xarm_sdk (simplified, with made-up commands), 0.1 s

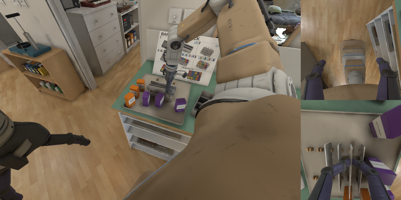R 331 -536 71, 0 0 -100, -34 94 0, 0, tips 0 -6 145, 0 6 146. L 283 24 265, 0 0 -100, 0 -100 0, 126, tips 0 75 146, 0 -74 147. Base. Head -50 48. Camera 76 -64 565, 43 -51 -75, -77 -64 0
right.set_servo_cartesian([330.7, -535.6, 71.4, -179.8, -0.2, -160.2])
right.set_gripper_position(0)
right.move_thumb(0.0, -6.0, 144.9)
right.move_index(0.0, 6.5, 146.2)
left.set_servo_cartesian([282.8, 23.9, 265.3, -179.9, 0.2, 0.0])
left.set_gripper_position(850)
left.move_thumb(0.0, 74.6, 146.0)
left.move_index(0.0, -74.0, 146.6)
base.move(0.0, 0.0, 0.0)
head.move(-50.0, 48.0)

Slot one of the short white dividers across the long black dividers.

right.set_servo_cartesian([324.1, -538.5, 122.6, -179.9, -0.1, -158.4])
right.move_thumb(0.0, 20.9, 126.5)
right.move_index(0.0, -34.6, 114.3)
left.set_servo_cartesian([282.9, 24.1, 265.3, -179.9, 0.1, 0.0])
base.move(-0.3, 0.1, 0.0)
